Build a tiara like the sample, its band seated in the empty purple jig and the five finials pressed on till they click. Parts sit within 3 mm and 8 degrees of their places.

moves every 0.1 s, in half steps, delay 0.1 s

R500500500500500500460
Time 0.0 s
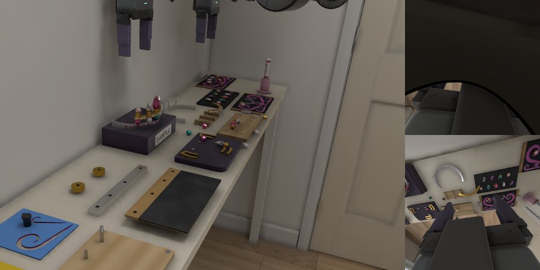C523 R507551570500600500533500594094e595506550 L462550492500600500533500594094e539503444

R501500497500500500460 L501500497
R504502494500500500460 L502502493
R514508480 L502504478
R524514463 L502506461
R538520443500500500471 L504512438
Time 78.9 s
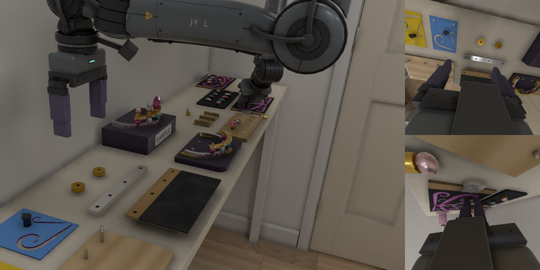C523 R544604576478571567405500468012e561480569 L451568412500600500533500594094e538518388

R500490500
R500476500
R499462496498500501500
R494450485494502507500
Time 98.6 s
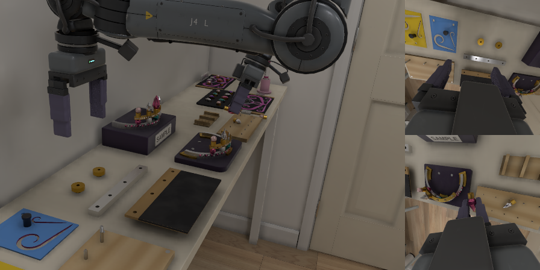C523 R528587503463590478507526596018e588480573 L451568412500600500533500594094e538517388

R495484470440582499500
R495484470437578498500e531514486
R495484470434576495500e526516484
R492486469431572492500
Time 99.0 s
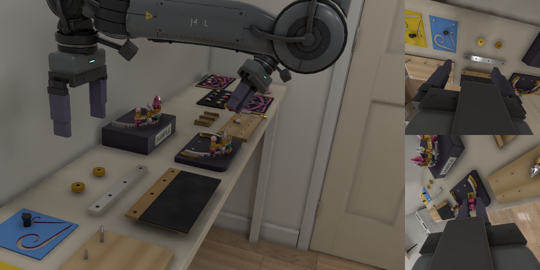C523 R527584497446579469558561553018e596482570 L451568412500600500533500594094e538518388

R494486468426568491500
R494486468424566490500
R495490470420562487500
R495490470420554487500
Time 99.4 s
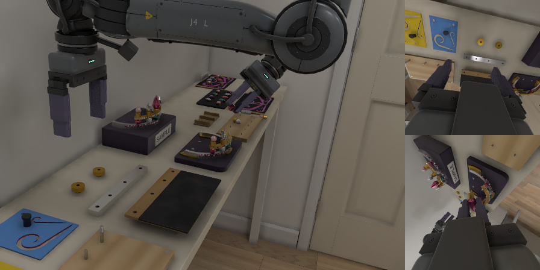C523 R525580490433563462573566480018e603487565 L451568412500600500533500594094e538518388

R495494476439538491500e557526453
R498498484461522493500e583524437
R502500489471514496500e585520430
R499500492473514497500e572518426
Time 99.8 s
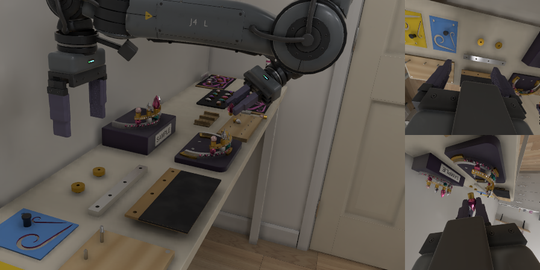C523 R524579484424549457564539433018e615493555 L451568412500600500533500594094e538518388

R497500493473514497500e562518421
R496500491471514498500e552518416
R496508478459514505500e533530396
R494520462445516514500e504546381
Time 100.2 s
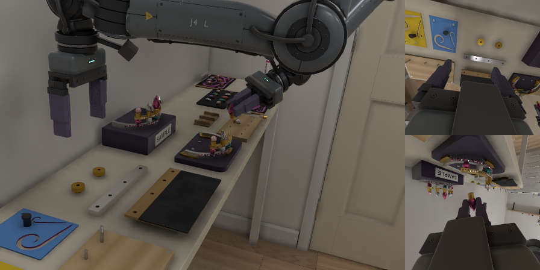C523 R524579482421541455556522420018e629497537 L451568412500600500533500594094e538518388

R494524455451512523500e473550401
R496526461469504525500e451544437
R497520480484500519500e455530466
R497512493
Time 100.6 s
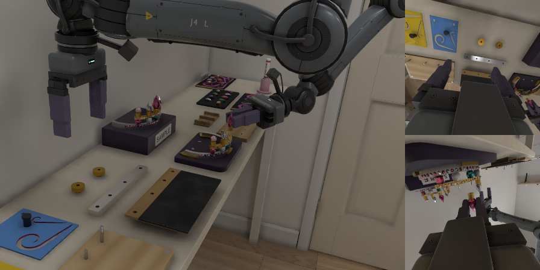C523 R524584474413513452548501412018e625507516 L451568412500600500533500594094e538518388

R499506498499500503500
hold
hold
hold
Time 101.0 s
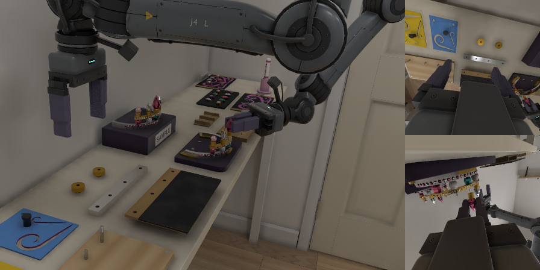C523 R523586473413508452548500412018e621509514 L451568412500600500533500594094e538518388

R500502500502500499500
R500504500
R500506500502500499500e498502488
R500508500e496504484
R499508498e494504489
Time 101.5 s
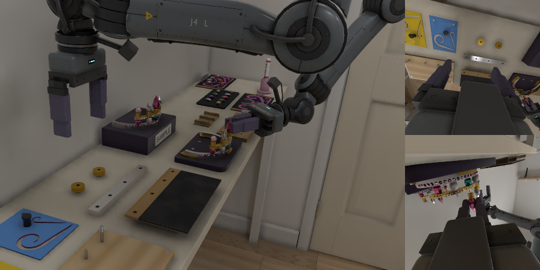C523 R523587473413509452548501412018e621509513 L451568412500600500533500594094e538518388

R500510500e492504495
R500508500e493504494
R500506500e495504493
Re496502495
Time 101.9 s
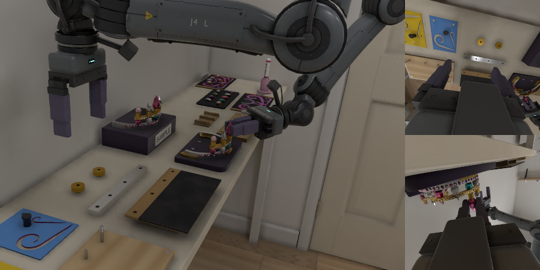C523 R523589473413509452548501412018e620510511 L451568412500600500533500594094e538518388

hold
hold
hold
R500502500
R500504500
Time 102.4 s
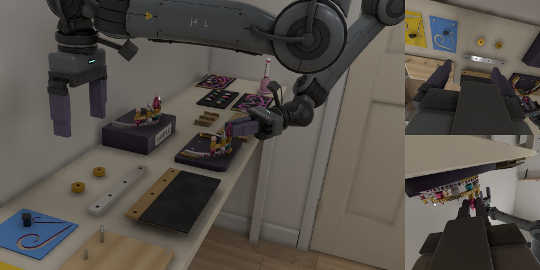C523 R523589473413509452548501412018e619510511 L451568412500600500533500594094e538518388

R500508500e493504492
R501510502502500499500e491506488
R503514501
hold
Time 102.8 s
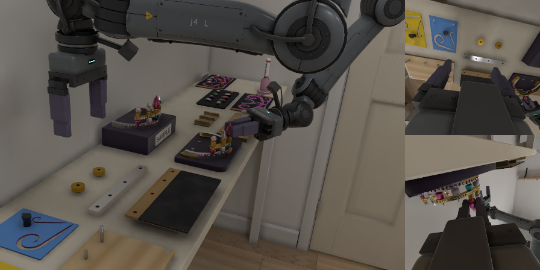C523 R523589473413508452548501412018e618511510 L451568412500600500533500594094e538518388

R502514499
hold
hold
R502508499
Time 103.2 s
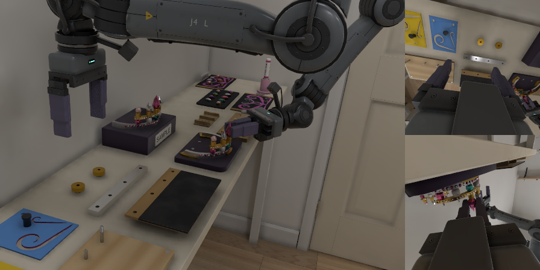C523 R523589473413507452548502412018e617511510 L451568412500600500533500594094e538518388

R500504500502500495510
R500502500500500496508
R500502500501500497500
hold
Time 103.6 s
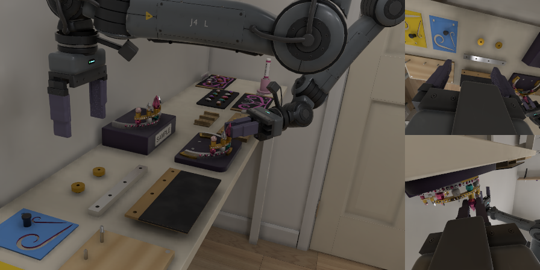C523 R523589473413508452548501412018e618511509 L451568412500600500533500594094e538518388

hold
hold
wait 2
R500496500
R500490500
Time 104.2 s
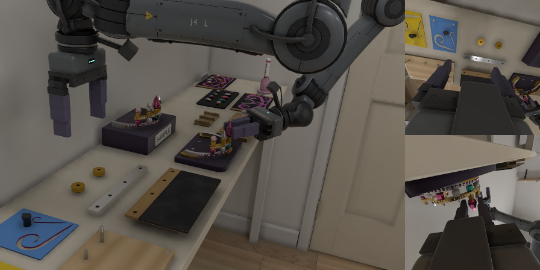C523 R523590473413509452548502412026e618511509 L451568412500600500533500594094e538518388

R501476502501500497500
R503462507505502496500
R505454519515504488500
R506450538526504479500
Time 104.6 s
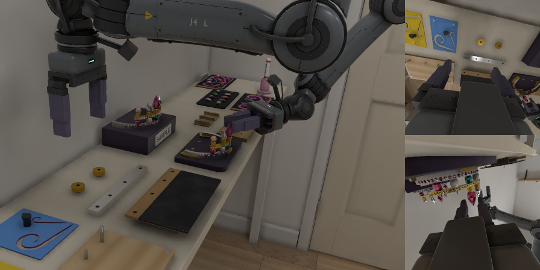C523 R523584473413512453548502412026e624508508 L451568412500600500533500594094e538518388

R509462559547502472500
R511478575567498468500e566448516
R513496579583488471500
R514510576589476475500
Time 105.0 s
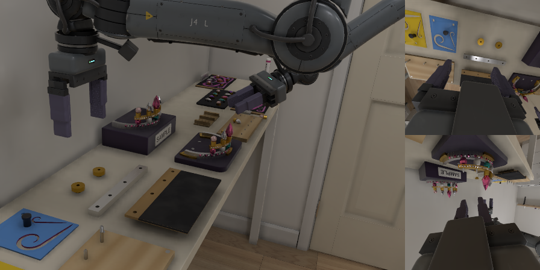C523 R525576485418544463549523416026e640497508 L451568412500600500533500594094e538518388

R514518572588468473500
R514524572587462471500
R515528573585456466500
R517532575581452461500e468520535
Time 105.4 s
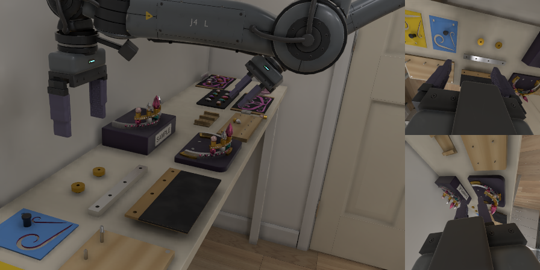C523 R529580502436576488573555459026e643494514 L451568412500600500533500594094e538518388

R517534573576448457500e453526546
R519538572572448452500e435532554
R516540565561452451500e422534559
R515542556550458456500
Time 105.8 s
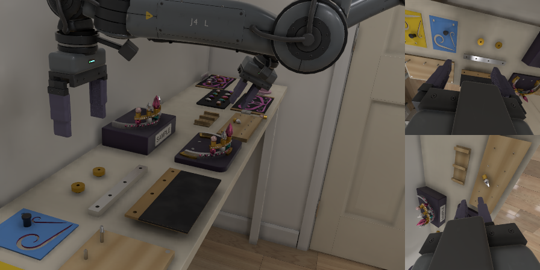C523 R532587518462591518592534520026e633499524 L451568412500600500533500594094e538517388

R511538541535470468500
R505530526520482480500
R502520512509492490500
R501510504503498497500
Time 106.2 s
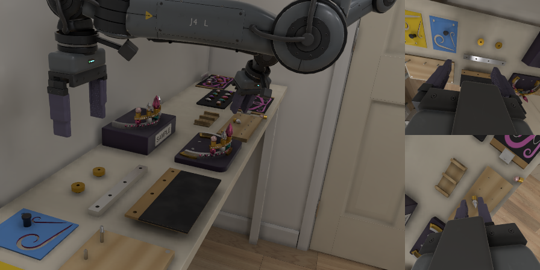C523 R535595527479591536588502547026e619504532 L451568412500600500533500594094e538517388

hold
hold
hold
R498504501
R498510501
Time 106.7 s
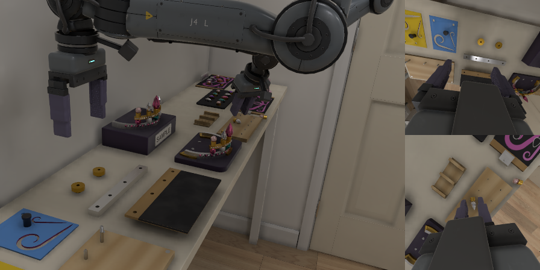C523 R535596527480591537588500548026e618505532 L451568412500600500533500594094e538517388

R499520498
R499526498
R500524500
R500518500
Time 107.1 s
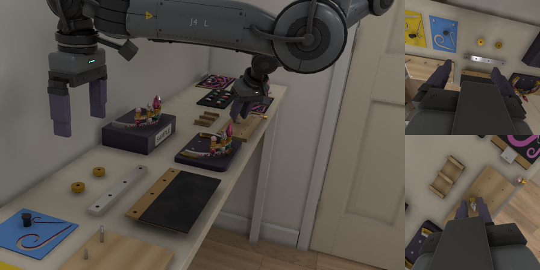C523 R535600527480591537588500547026e617506530 L451568412500600500533500594094e538517388

R498510501
R498506501
hold
hold
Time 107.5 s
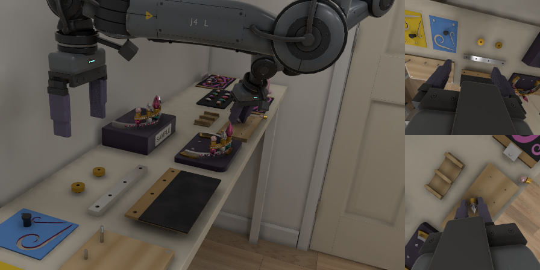C523 R535603527480591537588500547026e617507529 L451568412500600500533500594094e538517388

R502500499500502500474
hold
R500500500500500500500
hold
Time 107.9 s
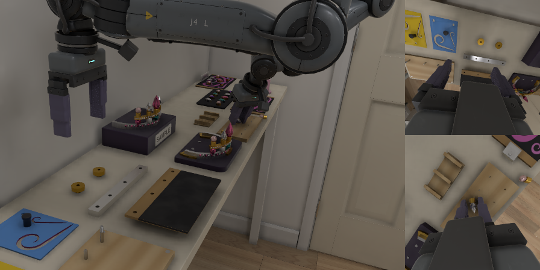C523 R535603527480591537588500547026e617507529 L451568412500600500533500594094e538517388

hold
hold
hold
hold
R500496500
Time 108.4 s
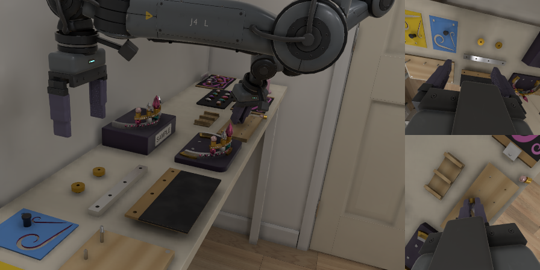C523 R535603528480591537588500547014e617507529 L451568412500600500533500594094e538517388

R499490498
R501476497
R500464496497504503500
R496456484487514511500
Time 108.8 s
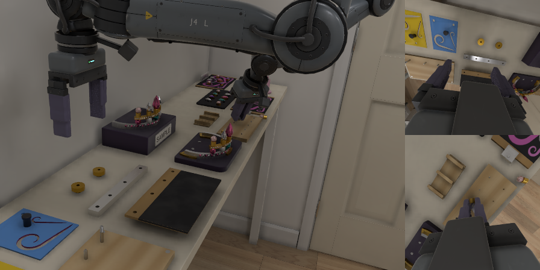C523 R535599527480591537588501547014e617506530 L451568412500600500533500594094e538517388

R494452472476528522500e549484482
R491458454461542534500e568480449
R487464443449554541500e577478415
R486470435440560540500e569478399
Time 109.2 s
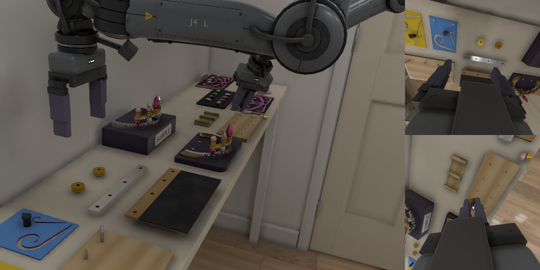C523 R533589519469593522594526520014e628503525 L451568412500600500533500594094e538518388

R485474433433564538500e551478402
R485478431427564534500e532482415
R487484430423560529500e517488432
R486492428420556526500e504496449
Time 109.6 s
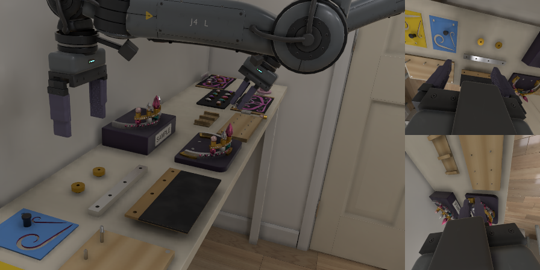C523 R530584505449586495578544457014e639498504 L451568412500600500533500594094e538518388

R484498425417550523500
R484506423419536522500
R484516425427524521500
R488524440446512520500
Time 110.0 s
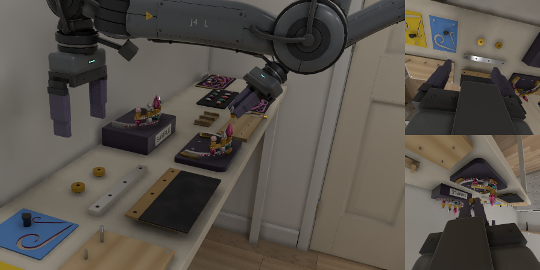C523 R526584488430564469551515415014e638499494 L451568412500600500533500594094e538518388

R492526456468502516500
R495520476484500508500
R497512493494500502500
hold
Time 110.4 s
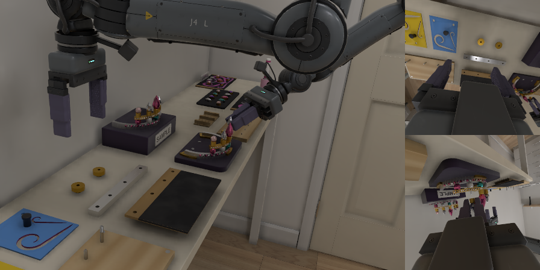C523 R525589480423549458548500412014e631504494 L451568412500600500533500594094e538518388

hold
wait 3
R500502500
R500504500501500502500
R500508500
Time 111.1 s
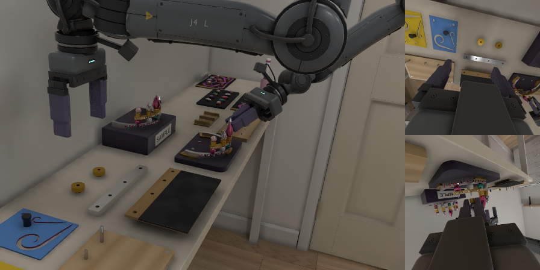C523 R525590480423549458548500412014e631504495 L451568412500600500533500594094e538518388

R500510500
R500510500
R500510500
R501508502
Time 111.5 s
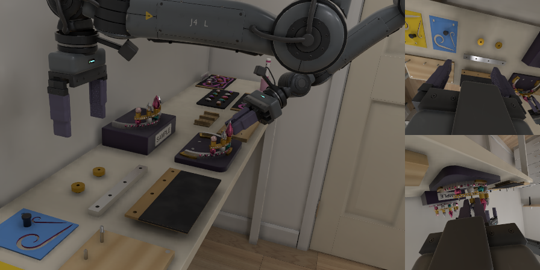C523 R525592480423548458548501412014e630505495 L451568412500600500533500594094e538518388

R500504500
R500502500
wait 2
R500502500
R501504502
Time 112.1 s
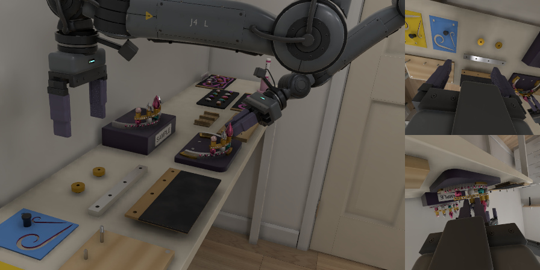C523 R525593480423548458548501412014e629505495 L451568412500600500533500594094e538518388

R503508501
R503512501502500499500
R503514501
R503514501
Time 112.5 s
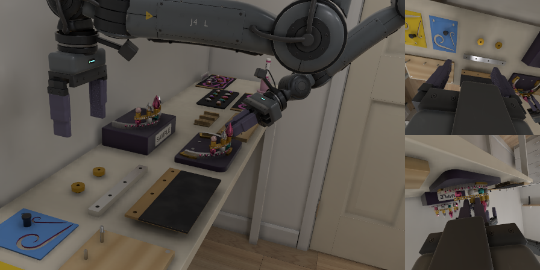C523 R525593480422547458548501412014e629505496 L451568412500600500533500594094e538518388

hold
R503514501
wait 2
R501508502
R500504500502500495510
R500504500503500497508
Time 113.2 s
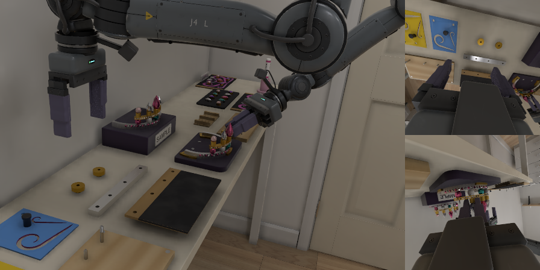C523 R525593480422547458548501412014e629506496 L451568412500600500533500594094e538518388

R500502500501500497500
hold
hold
hold
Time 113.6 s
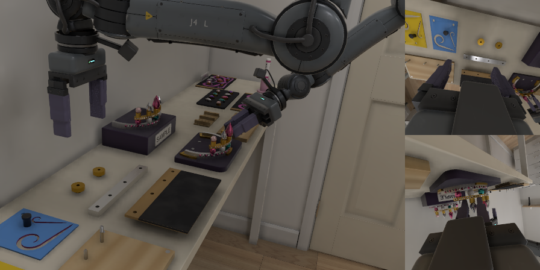C523 R525593480423548458548501412022e629505495 L451568412500600500533500594094e538518388

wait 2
R502498499
R503490501
R503472507504498499500
R507460519511496496513
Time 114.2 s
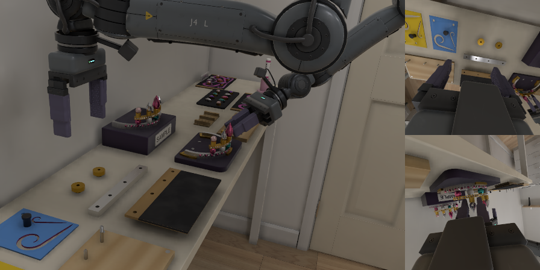C523 R525592480423548458548501412022e630505495 L451568412500600500533500594094e538518388

R520464542522490492500
R532472567534482487500
R539484592544474481500
R546498605551468477500e525476583
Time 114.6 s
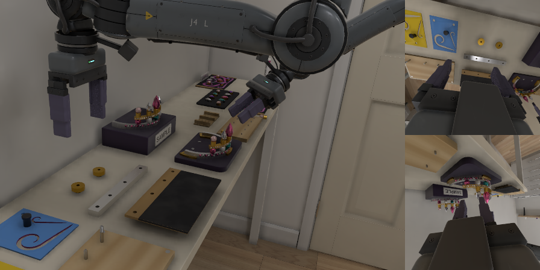C523 R529584489430560461555512417035e637500499 L451568412500600500533500594094e538518388

R550508609550464475500
R552514611550460473500
R551520611547458472500
R551526611542456469500
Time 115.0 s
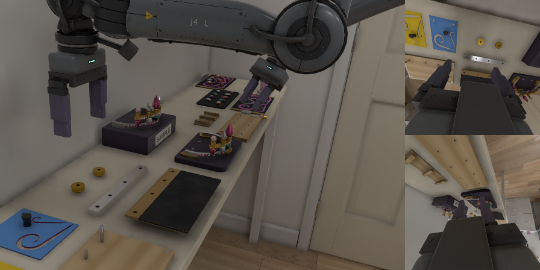C523 R540585513453584473578526444035e640495518 L451568412500600500533500594094e538518388

R552532611537456467500
R552534609534456466500e459490588
R547538596528458468500e454492575
R538538584524464472500
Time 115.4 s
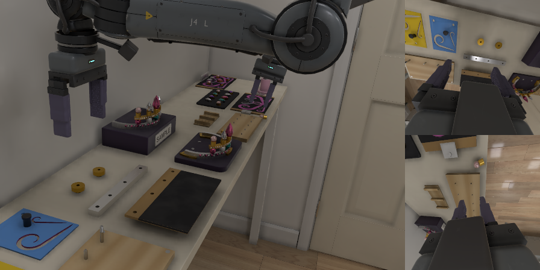C523 R552592538482598489597516481035e634492538 L451568412500600500533500594094e538518388

R529534560516474479500
R517526534508486486500
R508516516503494492500
R501508504501498497500
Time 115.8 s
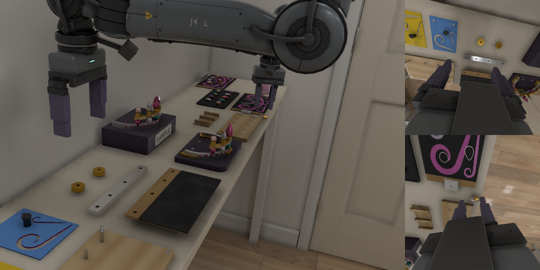C523 R558599552499600500600501502035e626492546 L451568412500600500533500594094e538517388

hold
hold
hold
R500504500
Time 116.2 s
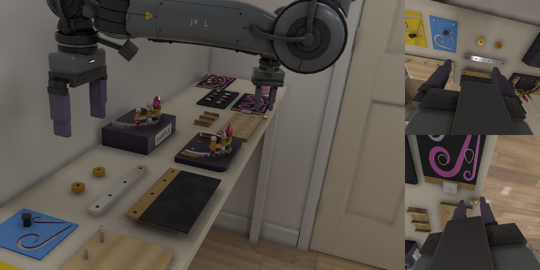C523 R558600552500600500600500503035e625493546 L451568412500600500533500594094e538517388

R500508500
R499516498500502500500
R501524497500504500500
R501526497
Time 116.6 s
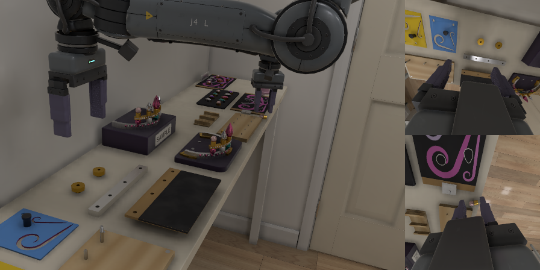C523 R558603552500600500600500502035e625494545 L451568412500600500533500594094e538517388

R500524500
R498516501
R499508498
hold
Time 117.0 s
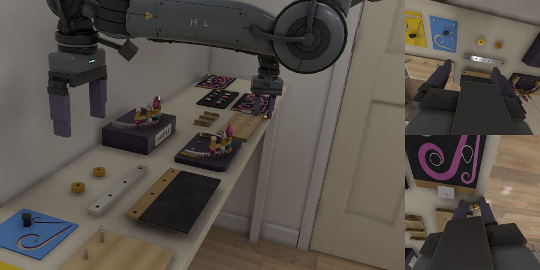C523 R558607552500600500600500501035e623496544 L451568412500600500533500594094e538517388

hold
R501500502500500500466
hold
hold
hold
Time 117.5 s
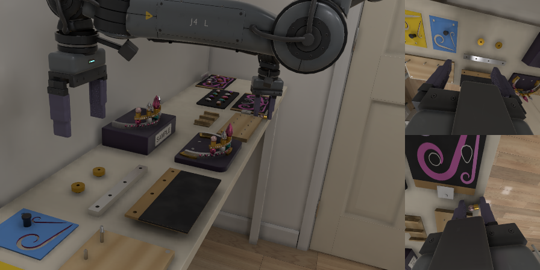C523 R558608552500600500600500501035e623496544 L451568412500600500533500594094e538517388

hold
hold
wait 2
R497494499
R497486499500496500500
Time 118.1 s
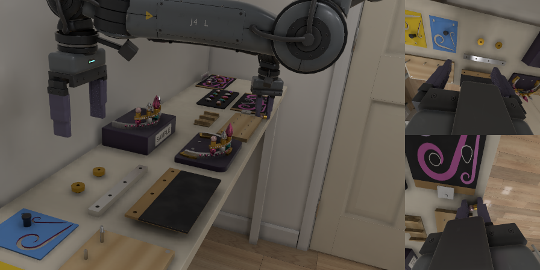C523 R558608552500600500600500501023e623496544 L451568412500600500533500594094e538517388

R493468494500486500500
R486454486500472500500
R471448475500448500500
R459452464499428498500
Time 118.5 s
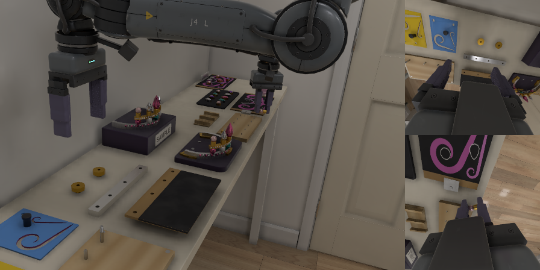C523 R557601550500600500599500513023e624494546 L451568412500600500533500594094e538517388

R450464459499414498500
R445476457500404500500
R444486455500402500500
R446492454497402499500
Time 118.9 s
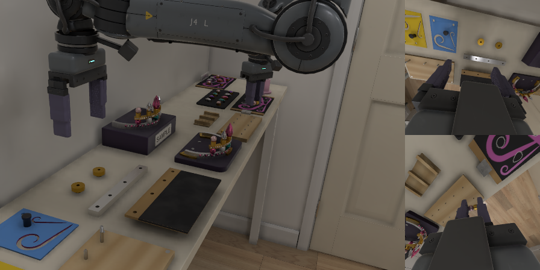C523 R546593542500600501572500569023e616493553 L451568412500600500533500594094e538517388

R446496454499402498500
R444498455500402500500
R444504453497404499500
R446508454499404498500
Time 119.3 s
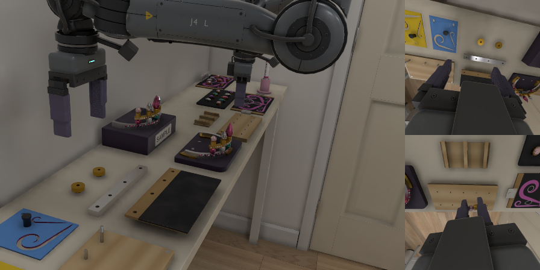C523 R534591531500600500505500600023e602496556 L451568412500600500533500594094e538517388

R446512454500402500500
R446516454498402501500
R444524455498402501500
R444530455500404500500
